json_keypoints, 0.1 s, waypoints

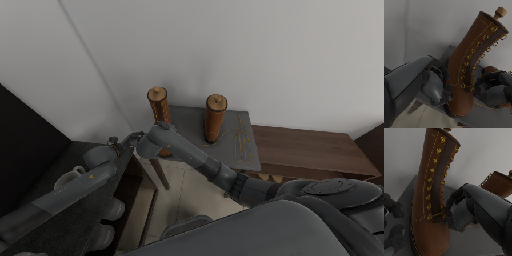R 539 -6 103, 33 -3 -94, 70 -66 27, 0, tips 17 39 108, 24 50 109, 6 45 65, -13 42 58. L 540 93 95, 1 -89 -46, -96 -13 23, 3, tips 17 -33 107, 25 -60 109, 6 -44 75, -13 -40 67. Base. Camera 124 -20 631, 62 -17 -76, -27 -96 0
{"right": {"points": [499.6, -2.4, 216.7, 532.1, 0.4, 100.7, 546.1, -12.9, 106.1], "thumb": [16.8, 38.7, 108.0], "index": [24.1, 49.8, 109.4], "middle": [5.6, 44.8, 65.2], "ring": [-13.4, 42.0, 58.0]}, "left": {"points": [539.5, 199.4, 149.8, 529.2, 91.3, 97.4, 551.1, 94.2, 92.1], "thumb": [17.1, -32.7, 107.4], "index": [25.1, -60.1, 109.0], "middle": [5.6, -43.8, 75.4], "ring": [-13.1, -40.1, 67.1]}, "base": [0.0, 0.0, 0.000]}

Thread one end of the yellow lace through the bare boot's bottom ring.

{"right": {"points": [503.3, 2.0, 216.0, 532.9, 4.1, 99.3, 546.9, -9.2, 104.4], "thumb": [18.0, 43.2, 105.9], "index": [24.2, 46.3, 107.1], "middle": [5.6, 44.4, 65.2], "ring": [-13.2, 41.3, 58.6]}, "left": {"points": [544.7, 199.0, 147.1, 530.8, 91.1, 95.1, 553.5, 91.8, 92.7], "thumb": [17.0, -32.4, 107.5], "index": [25.1, -59.5, 109.1], "middle": [5.6, -43.6, 75.7], "ring": [-13.1, -40.1, 67.4]}, "base": [0.2, 0.0, 0.001]}
